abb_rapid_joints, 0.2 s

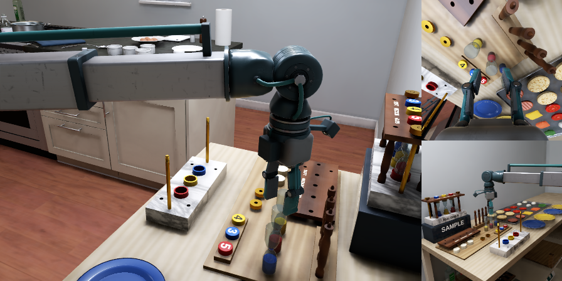R joints -21 94 192 192 0 -93 -33, 837 303 129, 0 0 -100, 81 -59 0, 42. Torso joints 692. Base. Camera 936 -220 488, -37 82 -43, 91 42 1
MoveAbsJ [-21.0,93.7,192.2,192.2,0.1,-93.5,-32.9], vmax, fine, tool0;
g_MoveTo 41.9;
Set_torso [692.5];
Set_base [0.0,0.0,0.0];

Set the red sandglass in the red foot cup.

MoveAbsJ [-21.0,93.1,192.0,192.0,0.1,-92.8,-32.8], vmax, fine, tool0;
